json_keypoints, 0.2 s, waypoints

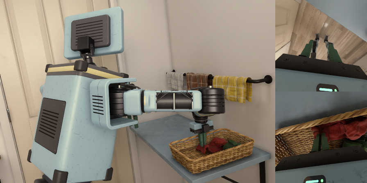R 497 -306 849, -1 0 -100, 92 -39 -1, 5. L 346 49 942, 1 0 -100, -12 -99 0, 49. Base. Camera -435 -911 1352, 65 74 -17, 73 -67 -13
{"right": {"points": [498.3, -306.3, 969.4, 486.0, -301.1, 849.5, 508.7, -310.7, 849.3]}, "left": {"points": [345.1, 49.3, 1062.1, 341.9, 14.8, 942.2, 350.4, 83.3, 942.1]}, "base": [0.0, 0.0, 0.000]}

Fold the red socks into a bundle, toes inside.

{"right": {"points": [507.5, -310.5, 983.4, 497.2, -306.3, 863.5, 515.6, -314.1, 863.3]}, "left": {"points": [345.6, 49.4, 1061.9, 342.3, 14.9, 941.9, 350.8, 83.4, 941.8]}, "base": [0.1, 0.0, 0.000]}
